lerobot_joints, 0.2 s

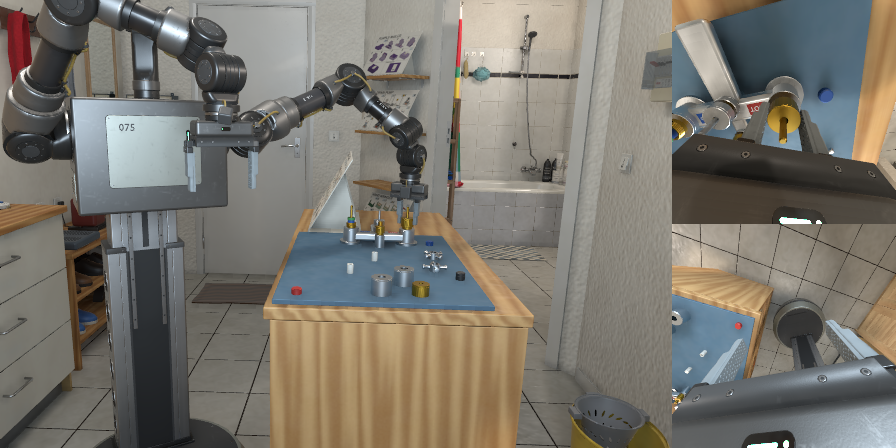R joints 141 -12 -121 91 -44 48 -161, 452 61 1144, 0 0 -100, 0 -100 0, 110. L joints 27 120 -78 90 -43 27 20, 118 775 949, 0 -1 -100, 83 56 -1, 40. Torso joints 734. Base. Camera 1456 -259 1292, -85 49 -21, 49 87 3
{"right_j1.pos": 140.8, "right_j2.pos": -11.6, "right_j3.pos": -121.3, "right_j4.pos": 91.4, "right_j5.pos": -43.7, "right_j6.pos": 48.4, "right_j7.pos": -160.6, "right_grip.pos": 100, "left_j1.pos": 27.0, "left_j2.pos": 120.0, "left_j3.pos": -77.9, "left_j4.pos": 90.1, "left_j5.pos": -42.7, "left_j6.pos": 26.8, "left_j7.pos": 19.7, "left_grip.pos": 37, "t1.pos": 733.6, "forward.pos": 0.0, "left.pos": 0.0, "turn_left.pos": 0.0}

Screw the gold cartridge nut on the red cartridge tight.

{"right_j1.pos": 140.8, "right_j2.pos": -11.6, "right_j3.pos": -121.4, "right_j4.pos": 91.4, "right_j5.pos": -43.7, "right_j6.pos": 48.5, "right_j7.pos": -160.6, "right_grip.pos": 100, "left_j1.pos": 21.5, "left_j2.pos": 121.0, "left_j3.pos": -78.2, "left_j4.pos": 91.4, "left_j5.pos": -36.1, "left_j6.pos": 27.6, "left_j7.pos": -5.3, "left_grip.pos": 1, "t1.pos": 733.5, "forward.pos": 0.0, "left.pos": 0.0, "turn_left.pos": 0.0}
